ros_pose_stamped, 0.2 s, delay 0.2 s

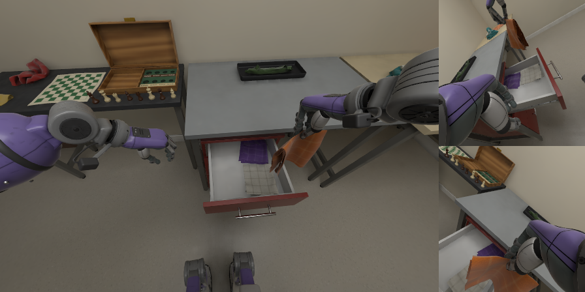R 407 -242 963, 1 1 -100, 98 18 1, 0, tips 11 36 125, 22 49 125, 5 53 126, -13 47 121. L 415 150 862, 0 0 -100, -34 94 0, 21, tips 15 -29 124, 21 -65 125, 4 -64 125, -13 -65 122. Base. Head -5 55. Camera 171 -6 1260, 57 -5 -82, -9 -100 0
right_pose: {position: {x: 0.4065, y: -0.2424, z: 0.9633}, orientation: {x: 0.640, y: 0.769, z: 0.005, w: 0.000}}
right_gripper: {position: 0.0000}
right_thumb: {thumb_x: 0.0107, thumb_y: 0.0364, thumb_z: 0.1246}
right_index: {index_x: 0.0217, index_y: 0.0488, index_z: 0.1252}
right_middle: {middle_x: 0.0054, middle_y: 0.0534, middle_z: 0.1263}
right_ring: {ring_x: -0.0129, ring_y: 0.0472, ring_z: 0.1214}
left_pose: {position: {x: 0.4149, y: 0.1495, z: 0.8624}, orientation: {x: 0.173, y: -0.985, z: 0.001, w: 0.000}}
left_gripper: {position: 0.0206}
left_thumb: {thumb_x: 0.0146, thumb_y: -0.0289, thumb_z: 0.1243}
left_index: {index_x: 0.0212, index_y: -0.0649, index_z: 0.1249}
left_middle: {middle_x: 0.0039, middle_y: -0.0642, middle_z: 0.1255}
left_ring: {ring_x: -0.0127, ring_y: -0.0648, ring_z: 0.1218}
base: {forward: 0.0000, left: 0.0000, turn_left: 0.000}
head: {pan: -0.086, tilt: 0.958}

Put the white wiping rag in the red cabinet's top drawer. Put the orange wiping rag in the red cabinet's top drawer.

right_pose: {position: {x: 0.4132, y: -0.1888, z: 0.9410}, orientation: {x: 0.690, y: 0.721, z: -0.045, w: -0.045}}
right_thumb: {thumb_x: 0.0188, thumb_y: 0.0691, thumb_z: 0.1094}
right_index: {index_x: 0.0187, index_y: 0.0311, index_z: 0.1166}
right_middle: {middle_x: 0.0051, middle_y: 0.0431, middle_z: 0.1208}
right_ring: {ring_x: -0.0128, ring_y: 0.0477, ring_z: 0.1212}
left_pose: {position: {x: 0.4149, y: 0.1495, z: 0.8625}, orientation: {x: 0.173, y: -0.985, z: 0.001, w: 0.000}}
left_gripper: {position: 0.0210}
left_thumb: {thumb_x: 0.0146, thumb_y: -0.0290, thumb_z: 0.1243}
left_middle: {middle_x: 0.0039, middle_y: -0.0645, middle_z: 0.1255}
left_ring: {ring_x: -0.0129, ring_y: -0.0646, ring_z: 0.1218}
base: {forward: -0.0001, left: 0.0000, turn_left: 0.000}
